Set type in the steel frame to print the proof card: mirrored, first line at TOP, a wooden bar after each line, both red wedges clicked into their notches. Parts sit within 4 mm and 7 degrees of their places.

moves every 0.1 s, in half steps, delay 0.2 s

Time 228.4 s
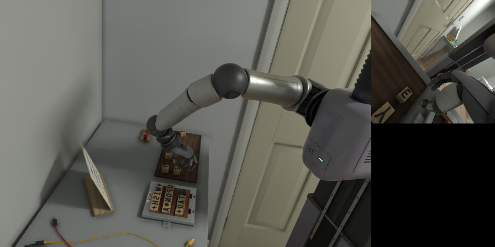C529 R520658462505600508600495503029t513518604i520560605m505560605r491534555e538563427

R502496627508490502500
R502498627508492502500
R502500627508490502500
R502504627509490501500
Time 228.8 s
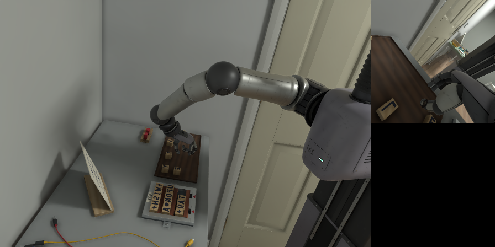C529 R520658484504599512599495509029t513518604i520560605m505560605r491534555e535565436

R502506627509490501500
R502508627509490501500
R502510627508490502500
R502510624508490502500
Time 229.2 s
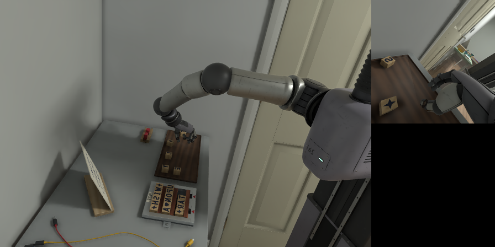C529 R520659506503598517599495514029t513518604i520560605m505560605r491534555e533570447

R503510613508490502500
R503508597508492502500
R501506573508492502500
R502504552506492501500
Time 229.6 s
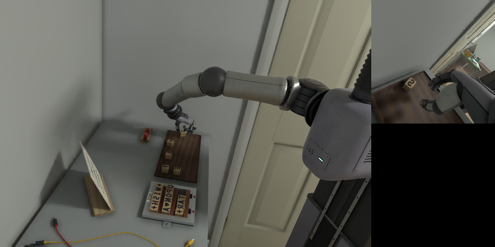C529 R520661527501598521598495519029t513518604i520560605m505560605r491534555e533577460

R501502531
R502500517
R501500505502498501500
R502498501
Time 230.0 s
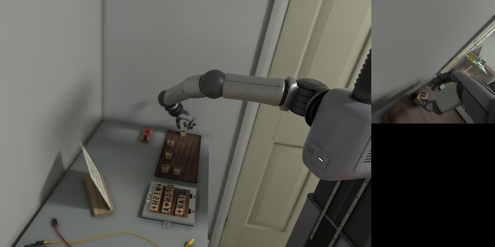C529 R520662536500597524597494523029t513518604i520560605m505560605r491534555e535581467

hold
hold
hold
R501506498499492502500
R501516498499486502500
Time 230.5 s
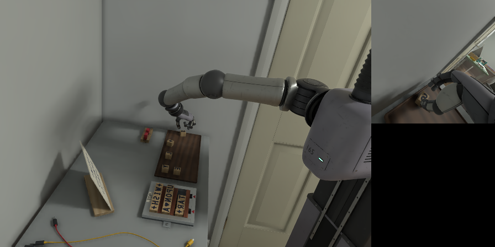C529 R520662537499597525597495523029t513518604i520560605m505560605r491534555e535581467

R502522497499486502500
R502524497500490500500
R501522498
R501518498
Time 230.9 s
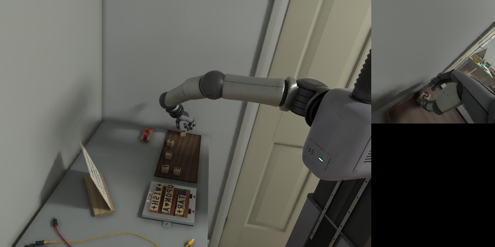C529 R520664537497597524596495529029t513518604i520560605m505560605r491534555e535582466

hold
R503504499
hold
Rt500503500i500497500m500496500
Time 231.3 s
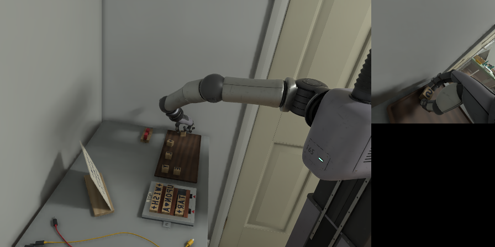C529 R520668537497597524595495531029t513518604i520560605m505560605r491534555e535584467

Rt500504500
Ri500497500m500495500
Rt500503500i500497500m500495500
Rt500498500i500497500m500498500
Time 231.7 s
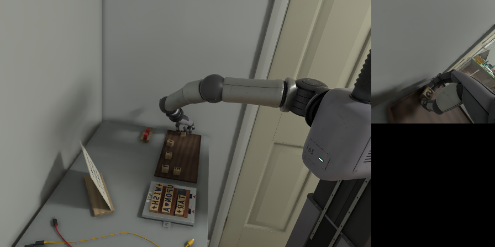C529 R520668537497597524595495531024t513520604i520558605m505557605r491534555e535585467

Rt500500501i500501500
Rt500505499i499500500m500498499
Rt501511498i500498500m500497499r500500498
Rt501510498
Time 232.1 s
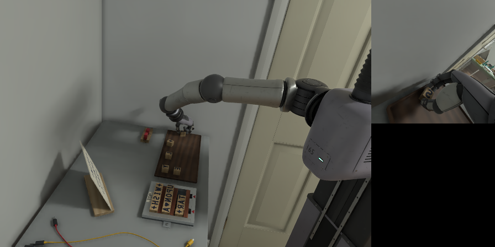C529 R520668537497597524595495531023t512519605i520556605m505555605r491534555e535585467

Ri500496499m500495498r500500497e500514488
Re499526481
Rr500500498e502538469
Rr500500498e504544470
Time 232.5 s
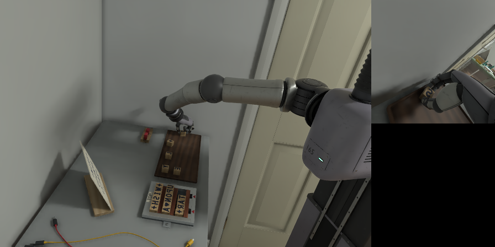C529 R520668537497597524595495531021t513523604i520557605m506555605r491534553e535585466

Re505544475
R501496498m499495499r500501498e508542479
R501490498e505526484
R501482498
